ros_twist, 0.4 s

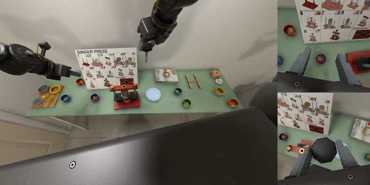R 469 -127 423, 48 14 -87, 30 -95 1, 50. L 529 255 278, 48 -22 -85, -42 -91 0, 53. Base. Camera 116 -15 648, 51 -11 -85, -21 -98 0

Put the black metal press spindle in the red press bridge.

right_twist: {linear: {x: -0.088, y: 0.165, z: -0.131}, angular: {x: 0.01, y: 0.01, z: 0.19}}
right_gripper: {position: 0.040}
left_twist: {linear: {x: 0.000, y: 0.000, z: 0.000}, angular: {x: 0.00, y: 0.00, z: 0.00}}
left_gripper: {position: 0.053}
cmd_vel: {linear: {x: 0.000, y: 0.000}, angular: {z: 0.000}}
